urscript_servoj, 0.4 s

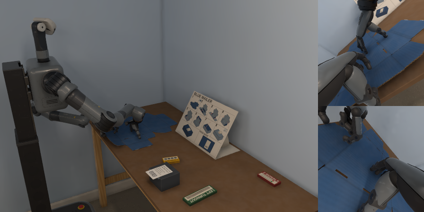R joints 37 34 -58 87 72 -46 -50, 545 -22 816, 17 3 -99, 2 100 3, 96, tips 16 -15 121, 29 104 124, 6 105 125, -18 107 121. L joints -17 13 -52 108 -42 -64 61, 383 33 820, 11 2 -99, -99 -5 -11, 31, tips 17 -13 109, 27 -77 109, 6 -44 75, -13 -40 67. Torso joints 741. Base. Camera -110 -1750 1759, 40 83 -38, 90 -44 -2
servoj([0.6464, 0.6016, -1.0101, 1.5190, 1.2619, -0.8039, -0.8742]) # right
rq_move(0) # right
set_thumb([0.016, -0.015, 0.121]) # right
set_index([0.029, 0.104, 0.124]) # right
set_middle([0.006, 0.105, 0.125]) # right
set_ring([-0.018, 0.107, 0.121]) # right
servoj([-0.2935, 0.2259, -0.9076, 1.8930, -0.7279, -1.1125, 1.0588]) # left
rq_move(172) # left
set_thumb([0.017, -0.013, 0.109]) # left
set_index([0.027, -0.077, 0.109]) # left
set_middle([0.006, -0.044, 0.075]) # left
set_ring([-0.013, -0.040, 0.067]) # left
set_torso([0.741])
set_base([0.000, 0.000, 0.0000])

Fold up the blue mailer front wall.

servoj([0.6481, 0.5760, -1.0291, 1.4568, 1.2756, -0.8074, -0.9087]) # right
rq_move(24) # right
set_thumb([0.021, -0.008, 0.122]) # right
set_index([0.028, 0.091, 0.127]) # right
set_middle([0.006, 0.102, 0.126]) # right
servoj([-0.2047, 0.2162, -0.8877, 1.9286, -0.6420, -1.1917, 1.0007]) # left
rq_move(214) # left
set_thumb([0.016, -0.019, 0.105]) # left
set_index([0.026, -0.077, 0.109]) # left
set_base([0.000, 0.000, 0.0004])
